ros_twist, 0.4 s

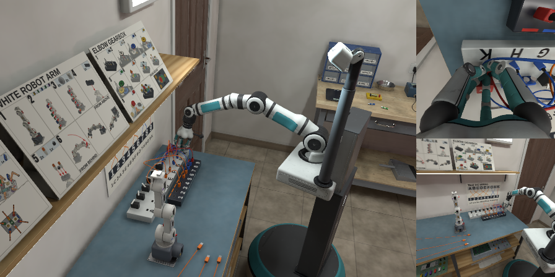R 789 175 69, 12 20 -97, 52 82 23, 10, tips 0 -6 145, 9 -6 147, 14 12 144, -8 13 145, -7 2 145. Base. Camera -298 1647 1289, 44 -72 -53, -84 -55 5

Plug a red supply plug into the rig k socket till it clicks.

twist: {linear: {x: -0.015, y: -0.002, z: -0.002}, angular: {x: 0.00, y: 0.00, z: 0.00}}
gripper: {position: 0.021}
thumb: {thumb_x: 0.000, thumb_y: 0.000, thumb_z: 0.000}
index: {index_x: 0.000, index_y: 0.000, index_z: 0.000}
middle: {middle_x: 0.000, middle_y: 0.000, middle_z: 0.000}
ring: {ring_x: 0.000, ring_y: 0.000, ring_z: 0.000}
little: {little_x: 0.000, little_y: 0.000, little_z: 0.000}
cmd_vel: {linear: {x: 0.000, y: 0.000}, angular: {z: 0.000}}
